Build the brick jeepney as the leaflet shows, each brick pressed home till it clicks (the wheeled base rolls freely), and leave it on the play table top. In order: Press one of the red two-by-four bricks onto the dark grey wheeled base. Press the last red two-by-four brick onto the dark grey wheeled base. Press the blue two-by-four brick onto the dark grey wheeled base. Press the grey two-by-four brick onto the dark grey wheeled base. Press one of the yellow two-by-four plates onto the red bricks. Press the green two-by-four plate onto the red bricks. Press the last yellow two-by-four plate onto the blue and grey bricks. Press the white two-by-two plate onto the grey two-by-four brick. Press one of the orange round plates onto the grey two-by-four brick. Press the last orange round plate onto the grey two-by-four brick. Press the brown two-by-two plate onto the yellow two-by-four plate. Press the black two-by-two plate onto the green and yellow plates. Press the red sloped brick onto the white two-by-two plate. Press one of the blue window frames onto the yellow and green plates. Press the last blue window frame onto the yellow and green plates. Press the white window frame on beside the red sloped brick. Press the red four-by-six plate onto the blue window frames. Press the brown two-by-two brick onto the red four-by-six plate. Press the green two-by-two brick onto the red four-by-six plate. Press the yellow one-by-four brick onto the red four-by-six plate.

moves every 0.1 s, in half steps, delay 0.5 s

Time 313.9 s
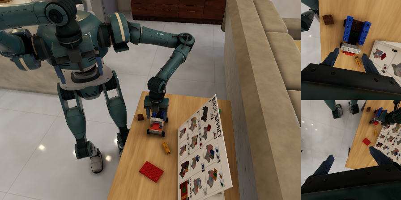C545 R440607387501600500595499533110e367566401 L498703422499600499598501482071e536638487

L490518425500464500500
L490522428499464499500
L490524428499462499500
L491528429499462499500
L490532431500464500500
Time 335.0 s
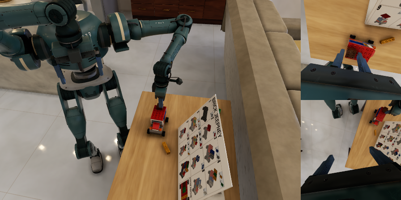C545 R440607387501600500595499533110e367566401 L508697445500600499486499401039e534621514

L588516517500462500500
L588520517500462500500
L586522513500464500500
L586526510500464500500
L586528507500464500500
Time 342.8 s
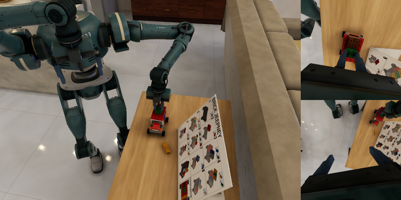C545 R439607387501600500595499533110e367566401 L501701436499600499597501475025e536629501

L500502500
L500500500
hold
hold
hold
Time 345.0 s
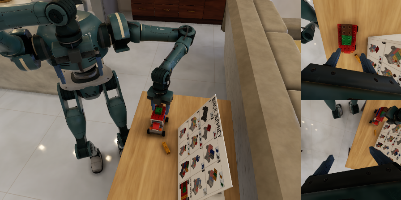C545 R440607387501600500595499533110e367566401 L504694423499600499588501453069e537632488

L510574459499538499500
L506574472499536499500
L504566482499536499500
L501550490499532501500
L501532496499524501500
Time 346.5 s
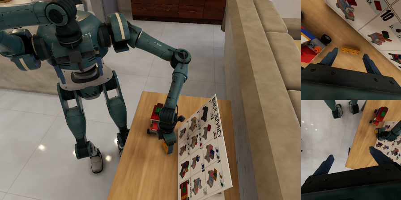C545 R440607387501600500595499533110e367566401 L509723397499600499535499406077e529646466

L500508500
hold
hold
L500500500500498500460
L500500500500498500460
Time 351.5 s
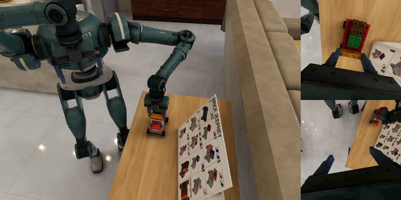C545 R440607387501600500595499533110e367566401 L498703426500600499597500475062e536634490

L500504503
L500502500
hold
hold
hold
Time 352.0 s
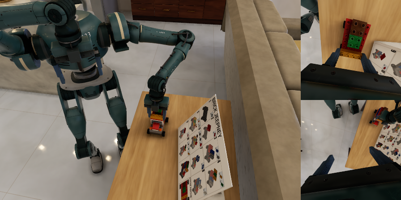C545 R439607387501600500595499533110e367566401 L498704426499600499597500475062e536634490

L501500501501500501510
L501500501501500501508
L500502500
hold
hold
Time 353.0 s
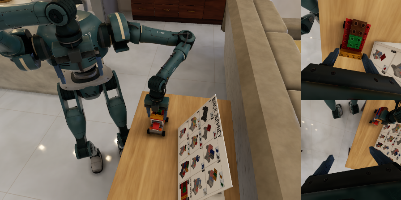C545 R440607387501600500595499533110e367566401 L498704426499600500597501475070e536635490

L516434533
L524438547
L527452555
L526470554
L520492540500500500500
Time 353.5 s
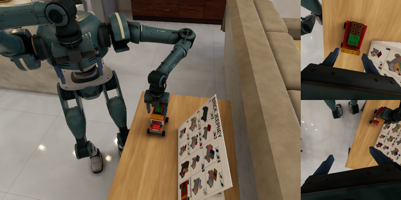C545 R440607387501600500595499533110e367566401 L499694428499600500597501475070e537631493

L513506524
L506508511
hold
hold
hold
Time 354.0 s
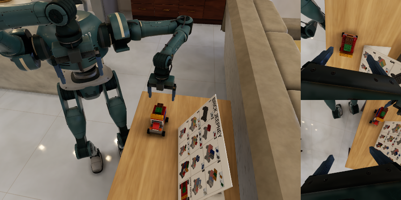C545 R440607387501600500595499533110e367566401 L505683441499600499597501475109e535622510

hold
hold
hold
hold
hold
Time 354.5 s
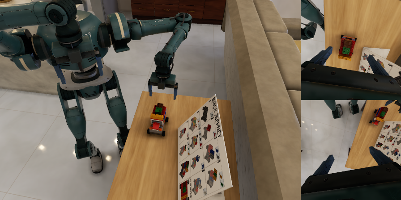C545 R440607387501600500595499533110e367566401 L506684442499600500597501475109e535622511

hold
hold
hold
hold
hold
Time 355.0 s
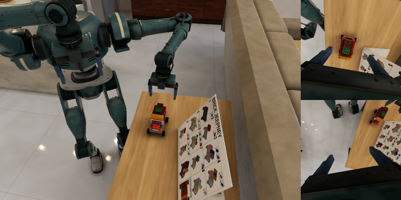C545 R440607387501600500595499533110e367566401 L506684442499600500597501475109e535622511

done
